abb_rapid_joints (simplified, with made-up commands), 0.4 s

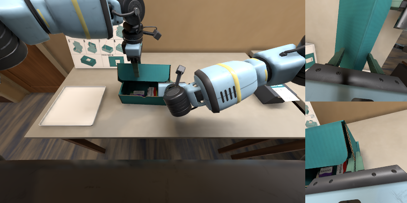R joints 131 21 -120 121 -155 85 117, 562 -80 123, 88 -2 -47, -1 -100 3, 2. L joints 136 14 -104 72 -71 86 -36, 585 66 187, -1 0 -100, -100 2 1, 68. Torso joints 369. Base. Head 0 55. Camera 200 0 480, 57 0 -82, 0 -100 0
T_ROB_R: MoveAbsJ [130.9,21.3,-120.2,121.1,-155.2,84.7,116.6], v10, fine, tool0;
T_ROB_R: g_MoveTo 2.1;
T_ROB_L: MoveAbsJ [136.3,13.9,-104.0,72.0,-71.2,86.1,-35.7], v10, fine, tool0;
T_ROB_L: g_MoveTo 68.3;
Set_torso [369.4];
Set_base [0.0,0.0,0.0];
Set_head [0.0,55.1];

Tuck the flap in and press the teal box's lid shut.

T_ROB_R: MoveAbsJ [130.9,21.4,-120.4,121.4,-156.0,84.8,116.9], v10, fine, tool0;
T_ROB_R: g_MoveTo 0.0;
T_ROB_L: MoveAbsJ [136.5,14.6,-104.2,74.2,-72.2,84.9,-34.3], v30, fine, tool0;
T_ROB_L: g_MoveTo 60.7;
Set_base [0.0,-0.1,0.0];
